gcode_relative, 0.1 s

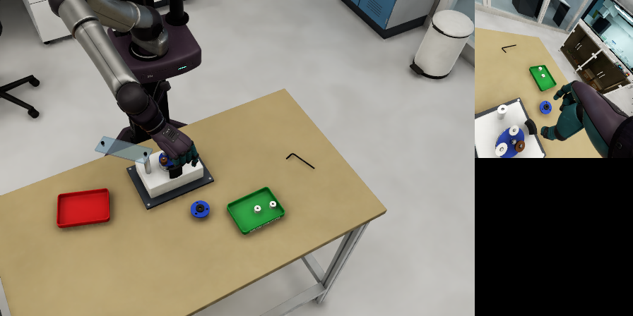R 590 -79 187, -4 5 -100, 79 62 0, 43, tips 15 7 125, 15 87 126, 6 43 74, -10 40 66, -21 39 60. Base. Camera 1347 -325 1255, -52 29 -80, 43 90 5

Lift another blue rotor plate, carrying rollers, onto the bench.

G91 G1 X-15.3 Y-3.5 Z-1.2 A0.0 B0.0 C0.0 S43.2
